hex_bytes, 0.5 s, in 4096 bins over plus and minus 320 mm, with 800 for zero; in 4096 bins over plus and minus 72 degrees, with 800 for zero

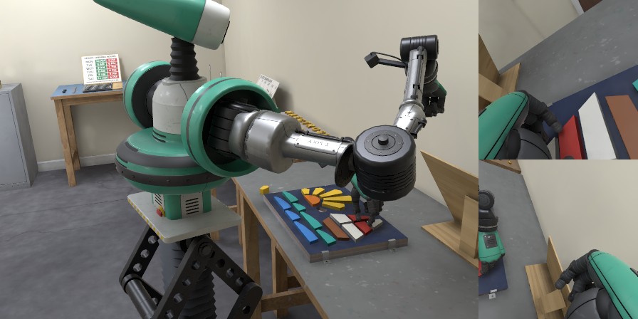R 402 303 1069, 1 100 0, 52 -1 86, 27, tips 15 18 125, 15 76 126, 7 44 74, -10 40 66, -21 39 60. L 338 626 1253, 0 100 -5, -46 5 89, 20, tips 15 -22 124, 15 -71 125, 6 -44 74, -10 -40 66, -21 -39 60. Base. Camera 1522, -2 32 95, 100 5 0

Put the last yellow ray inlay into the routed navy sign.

800800800800800800B7A80080080080080080080080080080080080080080080081C7F45158017F97D4CD5800800800800800800800800800800800800800800800800800800
